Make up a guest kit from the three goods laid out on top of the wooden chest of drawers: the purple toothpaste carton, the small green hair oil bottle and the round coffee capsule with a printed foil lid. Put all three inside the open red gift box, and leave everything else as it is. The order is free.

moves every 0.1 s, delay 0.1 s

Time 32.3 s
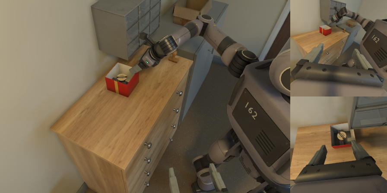C548 R488666446438573528541500591080e570637484 L530635308493528596600497509094e587666240

hold
hold
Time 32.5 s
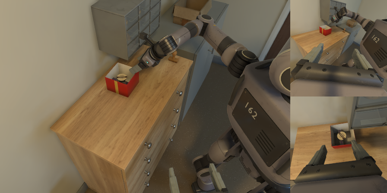C548 R488666446438573528541500591080e570637484 L530635308493528596600497509094e587666240

hold
hold
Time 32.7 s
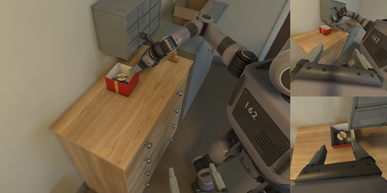C548 R488666446438573528541500591080e570637484 L530635308493528596600497509094e587666240

hold
hold
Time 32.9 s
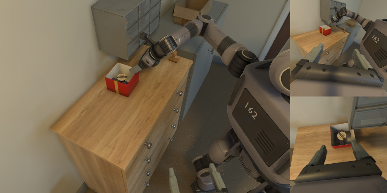C548 R488666446438573528541500591080e569637484 L530635308493528596600497509094e587666240

done
